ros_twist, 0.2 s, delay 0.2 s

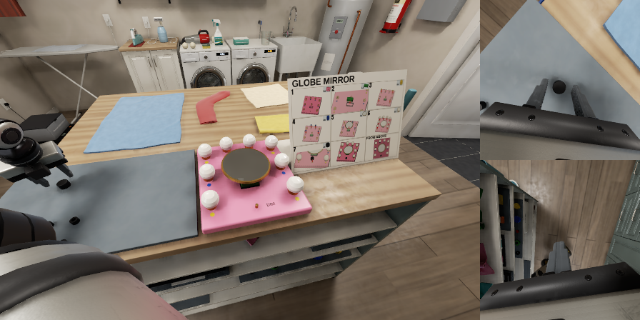R 271 -401 1012, 15 -9 -98, -50 -87 0, 0. L 172 682 951, 12 32 -94, 94 -34 0, 46. Base. Head 28 43. Camera 113 39 1351, 65 34 -68, 47 -88 0

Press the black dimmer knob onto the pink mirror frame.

right_twist: {linear: {x: 0.000, y: 0.000, z: 0.000}, angular: {x: 0.00, y: 0.00, z: 0.00}}
right_gripper: {position: 0.000}
left_twist: {linear: {x: -0.002, y: 0.001, z: -0.032}, angular: {x: 0.00, y: 0.00, z: 0.00}}
left_gripper: {position: 0.046}
cmd_vel: {linear: {x: 0.000, y: 0.000}, angular: {z: 0.00}}
head: {pan: 0.00, tilt: 0.00}
